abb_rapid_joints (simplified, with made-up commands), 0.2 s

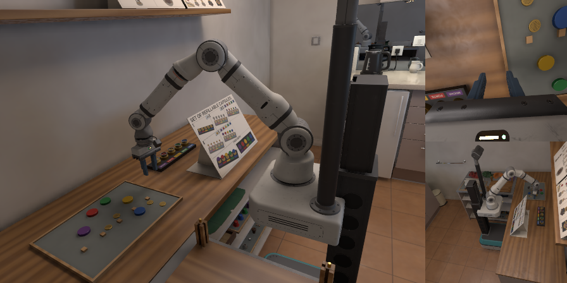R joints -19 38 95 0 48 27, 601 191 85, 0 0 -100, 13 99 0, 39. Torso joints 484. Base. Camera -134 900 625, 47 -79 -40, -87 -48 -8
MoveAbsJ [-19.5,37.5,94.6,-0.3,47.9,27.4], v10, fine, tool0;
g_MoveTo 39.4;
Set_torso [484.1];
Set_base [0.0,0.0,0.0];

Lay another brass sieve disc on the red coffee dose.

MoveAbsJ [-24.8,36.3,97.1,0.0,46.6,32.4], v300, fine, tool0;
